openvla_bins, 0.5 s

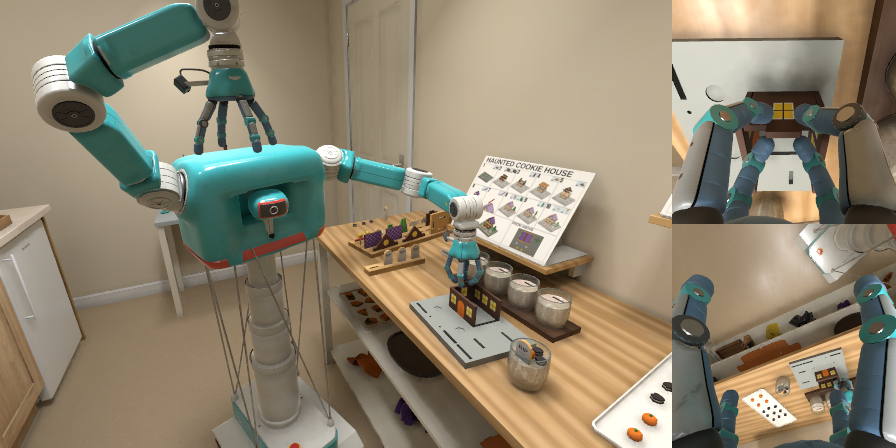R -181 -148 644, 5 94 33, 76 -25 60, 126, tips 0 -73 123, 72 0 123, 0 72 123, -72 0 123. L 366 162 1004, 7 96 28, 49 -27 83, 28, tips 0 20 123, 21 0 123, 0 -21 123, -20 0 123. Base. Camera 598, -5 -94 -33

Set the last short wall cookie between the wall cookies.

128 128 128 128 128 128 255 128 128 128 128 128 128 128 128 128 128 128 128 118 65 150 128 125 127 55 128 128 128 128 128 128 128 128 128 128 128 128 128 128 128
